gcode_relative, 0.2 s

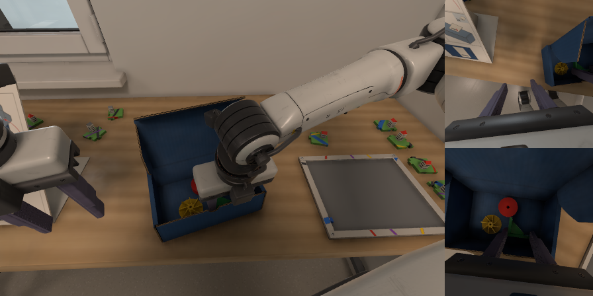R 369 -129 22, 22 -1 -97, -5 -100 0, 59. L 377 131 132, 14 -1 -99, -4 -100 0, 64. Base. Camera 145 -30 441, 65 -26 -71, -37 -93 0

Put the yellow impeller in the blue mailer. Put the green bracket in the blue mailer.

T1 G91 G1 X0.0 Y0.0 Z0.0 A0.0 B0.0 C0.0 S72.0
